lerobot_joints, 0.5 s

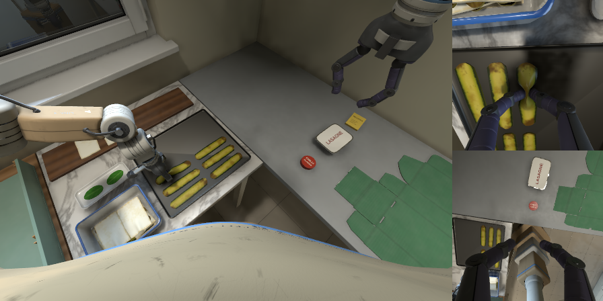R joints 140 30 -127 105 -71 38 -69, 380 -271 389, 0 0 -100, -69 -73 0, 41, tips 0 -29 146, 0 28 147. L joints 70 32 -107 95 -59 -21 9, 342 226 31, 5 -5 -100, 77 63 0, 4, tips 0 10 145, 0 -11 145. Torso joints 592. Base. Head 0 60. Camera 84 0 664, 49 0 -87, 0 -100 0
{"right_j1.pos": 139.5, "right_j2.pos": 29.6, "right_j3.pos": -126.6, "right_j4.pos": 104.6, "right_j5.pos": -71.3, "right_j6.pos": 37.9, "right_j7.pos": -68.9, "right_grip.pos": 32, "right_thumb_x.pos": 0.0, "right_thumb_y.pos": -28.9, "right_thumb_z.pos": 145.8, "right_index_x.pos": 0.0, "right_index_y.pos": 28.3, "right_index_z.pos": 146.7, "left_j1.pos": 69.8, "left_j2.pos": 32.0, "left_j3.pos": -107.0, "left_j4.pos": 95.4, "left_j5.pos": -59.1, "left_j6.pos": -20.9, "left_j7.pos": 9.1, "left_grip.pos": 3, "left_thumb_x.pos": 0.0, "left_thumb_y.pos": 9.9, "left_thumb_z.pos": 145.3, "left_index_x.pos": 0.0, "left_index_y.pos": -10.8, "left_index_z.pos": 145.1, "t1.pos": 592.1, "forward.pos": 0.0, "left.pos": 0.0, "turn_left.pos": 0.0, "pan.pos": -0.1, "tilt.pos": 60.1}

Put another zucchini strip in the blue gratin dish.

{"right_j1.pos": 139.5, "right_j2.pos": 29.6, "right_j3.pos": -126.5, "right_j4.pos": 104.6, "right_j5.pos": -71.3, "right_j6.pos": 37.9, "right_j7.pos": -68.9, "right_grip.pos": 32, "right_thumb_x.pos": 0.0, "right_thumb_y.pos": -29.0, "right_thumb_z.pos": 145.8, "right_index_x.pos": 0.0, "right_index_y.pos": 28.7, "right_index_z.pos": 146.6, "left_j1.pos": 78.4, "left_j2.pos": 42.5, "left_j3.pos": -103.6, "left_j4.pos": 117.0, "left_j5.pos": -72.2, "left_j6.pos": -19.3, "left_j7.pos": 23.3, "left_grip.pos": 0, "left_thumb_x.pos": 0.0, "left_thumb_y.pos": 3.5, "left_thumb_z.pos": 142.9, "left_index_x.pos": 0.0, "left_index_y.pos": -0.5, "left_index_z.pos": 140.9, "t1.pos": 592.1, "forward.pos": 0.0, "left.pos": 0.0, "turn_left.pos": 0.0, "pan.pos": -0.1, "tilt.pos": 60.0}
